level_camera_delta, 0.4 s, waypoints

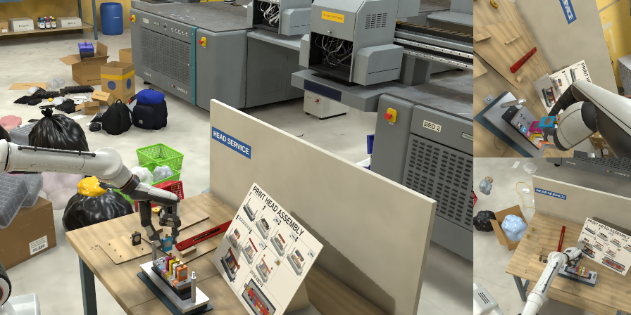R -185 891 1469, 25 89 -37, 82 0 58, 11, tips 21 43 177, 22 87 178, 10 64 90, -14 60 80, -31 59 73. Base. Camera 1055, 1 39 92, 100 -3 0

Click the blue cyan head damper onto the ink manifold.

R500540501500500499489t502527491i504473490m500499501r500500500l501500500 B500500500
